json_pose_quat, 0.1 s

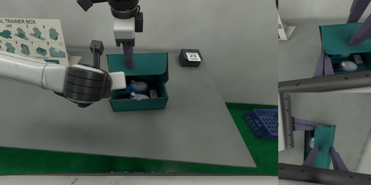R 498 35 238, 22 0 -98, 98 1 22, 44. L 464 113 156, 71 6 -70, 12 -99 4, 2. Base. Head 0 52. Camera 145 0 484, 62 0 -78, 0 -100 0
{"right": {"position": [0.498, 0.035, 0.238], "rotation": [0.078, 0.699, 0.707, 0.076], "gripper": 0.044}, "left": {"position": [0.464, 0.113, 0.156], "rotation": [0.007, -0.920, -0.063, -0.386], "gripper": 0.002}, "base": [0.000, 0.000, 0.000], "head": [0.001, 0.901]}

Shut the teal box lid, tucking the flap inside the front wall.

{"right": {"position": [0.498, 0.036, 0.236], "rotation": [0.077, 0.700, 0.706, 0.075], "gripper": 0.042}, "left": {"position": [0.465, 0.112, 0.156], "rotation": [-0.001, -0.922, -0.067, -0.382], "gripper": 0.024}}
